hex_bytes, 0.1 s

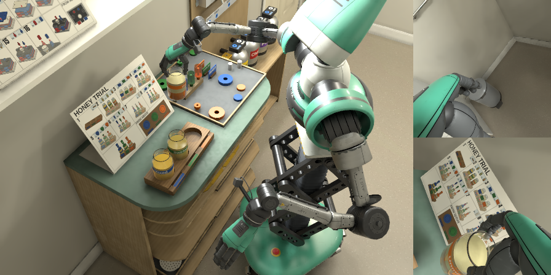R -130 1018 1264, -1 100 1, -100 -1 -7, 55, tips 15 11 125, 25 80 125, 7 82 125, -10 43 56, -22 41 51. L 70 1113 550, 1 100 -1, 79 0 61, 96, tips 15 12 123, 21 -106 124, 4 -106 125, -12 -107 122, -28 -104 102. Base. Camera 2083, 0 74 67, 100 1 0

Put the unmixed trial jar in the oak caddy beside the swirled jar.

92379F83A8007FF7B7942800800800800800800800800800800800800800800800800800800800800800000800800800800800800800800800800800800800800800800800800
